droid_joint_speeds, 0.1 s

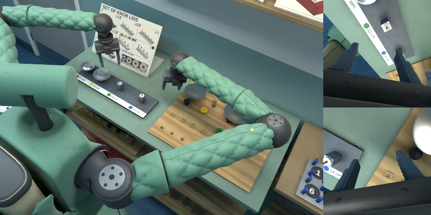R joints 100 41 -100 116 94 -71 34, 694 -58 120, 7 19 -98, 66 -75 -10, 70. L joints 105 62 -93 129 107 -88 115, 573 230 214, -5 -13 -99, 74 -67 4, 70. Torso joints 589. Base. Camera -149 -531 1124, 54 34 -77, 57 -82 4

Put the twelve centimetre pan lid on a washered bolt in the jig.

[-0.01, 0.30, 0.04, -0.14, 0.08, -0.02, -1.06, 0.37, 0.00, -0.48, 0.02, -0.19, 0.05, 0.13, 0.41, 0.36, -0.024, 0.000, 0.000, 0.00]
